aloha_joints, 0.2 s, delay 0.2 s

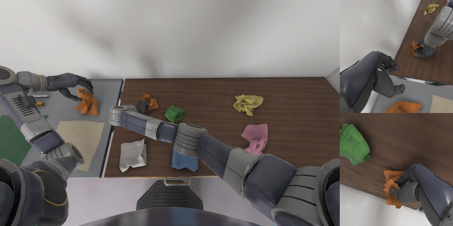R joints -42 54 -47 30 -10 -77 -84, 563 122 863, 92 -37 -12, -12 5 -99, 0, tips 22 44 123, 16 61 126, 4 56 124, -13 53 122, -28 54 110. L joints 45 43 -5 77 59 -109 -66, 495 372 1002, 15 -19 -97, -61 75 -25, 40, tips 15 -19 125, 21 -74 126, 4 -75 125, -12 -75 122, -28 -77 109. Torso joints 623. Base. Head 0 57. Camera 103 3 1471, 54 0 -84, 0 -100 0
[0.789, 0.745, -0.079, 1.351, 1.032, -1.906, -1.159, 0.41, 0.015, -0.019, 0.125, 0.021, -0.074, 0.126, 0.004, -0.075, 0.125, -0.012, -0.075, 0.122, -0.028, -0.077, 0.109, -0.725, 0.947, -0.817, 0.518, -0.172, -1.344, -1.459, 0.00, 0.022, 0.044, 0.123, 0.016, 0.061, 0.126, 0.004, 0.056, 0.124, -0.013, 0.053, 0.122, -0.028, 0.054, 0.110, 0.623, 0.000, 0.000, 0.000, -0.001, 1.001]

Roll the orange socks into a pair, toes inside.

[0.789, 0.745, -0.079, 1.351, 1.032, -1.905, -1.159, 0.41, 0.015, -0.019, 0.125, 0.021, -0.074, 0.126, 0.004, -0.075, 0.125, -0.012, -0.076, 0.122, -0.028, -0.078, 0.109, -0.740, 0.937, -0.819, 0.508, -0.175, -1.340, -1.438, 0.00, 0.020, 0.076, 0.103, 0.020, 0.036, 0.116, 0.005, 0.049, 0.121, -0.013, 0.053, 0.122, -0.028, 0.054, 0.110, 0.623, 0.000, 0.000, 0.000, -0.001, 1.001]
